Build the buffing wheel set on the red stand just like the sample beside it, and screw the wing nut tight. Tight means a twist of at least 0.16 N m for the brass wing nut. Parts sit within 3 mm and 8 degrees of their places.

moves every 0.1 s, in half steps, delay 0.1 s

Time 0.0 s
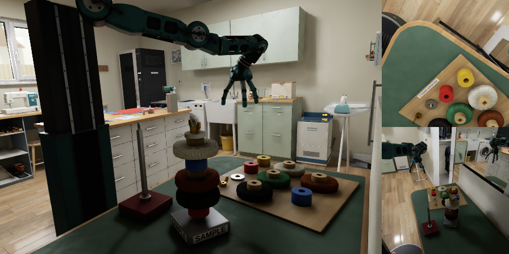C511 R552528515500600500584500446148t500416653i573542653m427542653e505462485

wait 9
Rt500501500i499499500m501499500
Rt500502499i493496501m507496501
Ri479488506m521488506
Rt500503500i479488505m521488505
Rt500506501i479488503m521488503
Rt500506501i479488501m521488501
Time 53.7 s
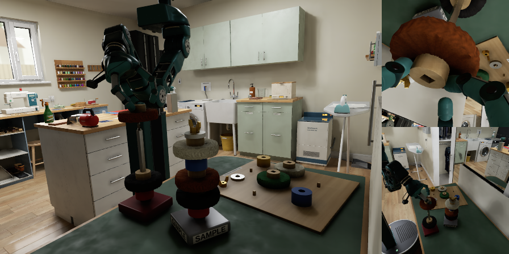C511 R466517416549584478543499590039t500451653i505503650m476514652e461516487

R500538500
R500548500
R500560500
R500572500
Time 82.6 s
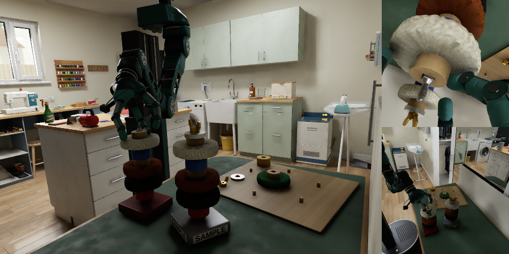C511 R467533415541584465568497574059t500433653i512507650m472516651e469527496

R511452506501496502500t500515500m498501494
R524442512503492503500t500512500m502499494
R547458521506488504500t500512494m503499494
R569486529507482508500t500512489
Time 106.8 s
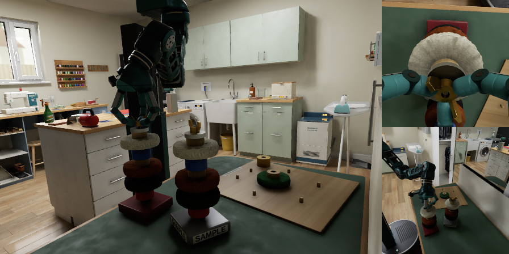C511 R464530411498600499590502545017t500483636i515509636m487507635e482497480

Ri489491492m509498495
Rt500505497i492493494m507498496
Rt500502499i497498498m502499499
Rt500499500i501500500m499500500
Rt500498500m499501500
Rt500498500i502501500m498501500
Rt500498500i502501500m498501500
Rt500494500i505503500m494504500
Rt500489500i509505500m489506500
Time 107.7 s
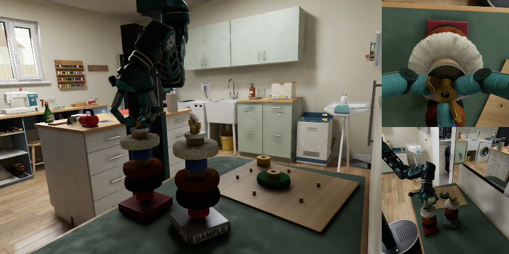C511 R464530410498600499589502545022t500480636i518510636m485509636e483496480

Rt500487504i513508506m486508505
Rt500486510i515509513m485509512
Rt500486515i513508515m489507514
Rm491505511
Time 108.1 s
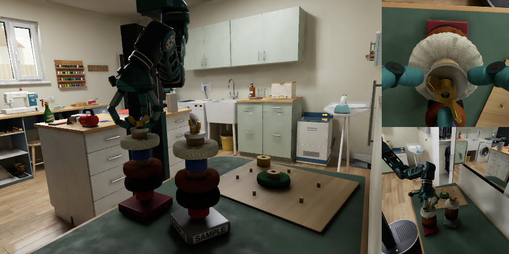C511 R464530411498600499589502545063t500461647i535520648m466519647e483497480

Rt500495506m495503506
hold
hold
hold
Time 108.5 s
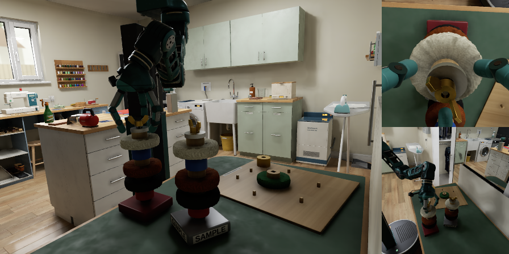C511 R464530411498600499589502545072t500456653i538522652m461522653e483497480

R500498500
R503492501
R505484502
R508478503501500497500
R510478505
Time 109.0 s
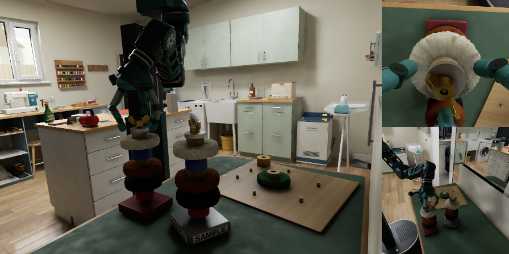C511 R464529411498600499589502545072t500456653i538522652m461522653e483496480

R513480506
R515486505
R515490505
R511496506
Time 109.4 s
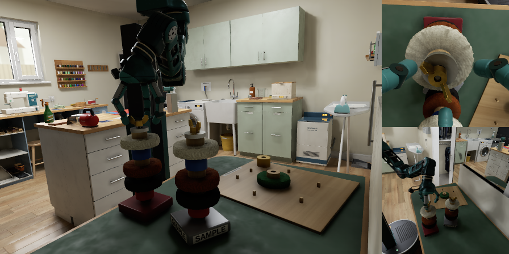C511 R466525412499600500589501545072t500456653i538522652m461522653e484495479

R503498514
R497498525502498499500
R498496535499496498500
R506496545500496500500
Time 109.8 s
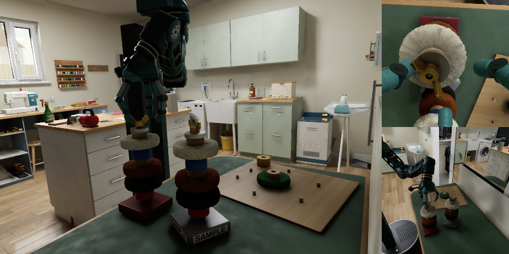C511 R468524414499600500589501545072t500455653i538522652m461522653e484497481

R523496543500496500500
R536498533502496499500
R544500513502496499500
R545500495500496500500
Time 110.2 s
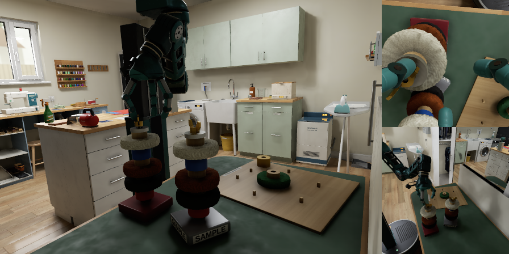C511 R471523422500600500588500548074t500454653i538522652m461522653e486503485

R540500476500496500500t500503499
R529500463500494500500
R511500455t500503499
R494500455500496500500
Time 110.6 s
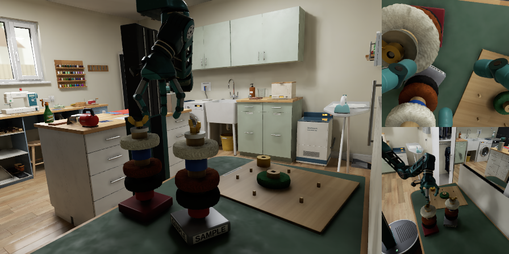C511 R479523419500600500586500551072t500456652i538522652m461522653e490500483

R475500463500496500500
R461502472500494500500t500498501
R453502490498494501500t500497501
R453502505t500496501
